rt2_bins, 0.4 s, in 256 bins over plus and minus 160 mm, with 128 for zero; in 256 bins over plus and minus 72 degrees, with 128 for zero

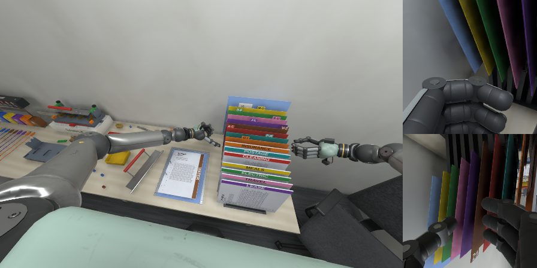R 601 -392 241, 36 82 -45, -91 41 1, 31, tips 0 -25 145, 23 24 147, 0 24 147, -23 24 147. L 680 31 172, 53 -78 -33, -84 -46 -28, 55, tips 0 94 133, 23 22 98, 0 22 98, -23 22 98. Base. Head 10 50. Camera 133 12 797, 63 11 -77, 17 -98 0

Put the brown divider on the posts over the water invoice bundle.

0 131 129 129 128 128 128 192 128 128 128 128 128 128 128 128 128 128 128 128 128 128 128 128 128 128 144 128 128 128 128 128 128 128 128 128 128 128 128 128 128 128 128 128
